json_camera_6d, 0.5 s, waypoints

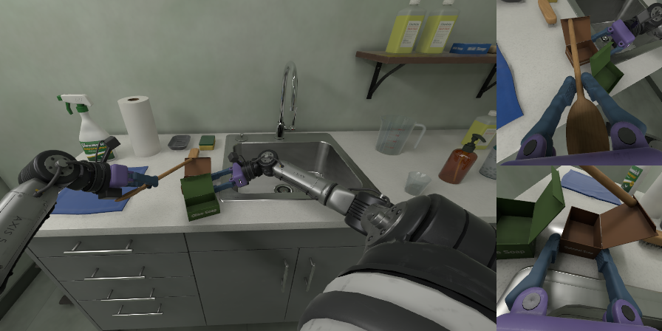R -126 62 718, -93 33 13, -7 -54 84, 60. L -265 45 569, 46 14 87, 87 -23 -43, 9. Camera 1370, 0 -84 -54
{"right": {"position": [-0.126, 0.062, 0.718], "rotation": [-0.350, -0.772, -0.530, -0.075, -0.542, 0.837], "gripper": 0.060}, "left": {"position": [-0.265, 0.045, 0.569], "rotation": [-0.137, -0.963, 0.232, 0.875, -0.227, -0.428], "gripper": 0.009}}

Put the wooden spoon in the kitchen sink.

{"right": {"position": [-0.114, 0.059, 0.718], "rotation": [-0.353, -0.770, -0.531, -0.077, -0.542, 0.837], "gripper": 0.072}, "left": {"position": [-0.274, 0.043, 0.545], "rotation": [-0.027, -0.990, 0.142, 0.872, -0.093, -0.481], "gripper": 0.000}}
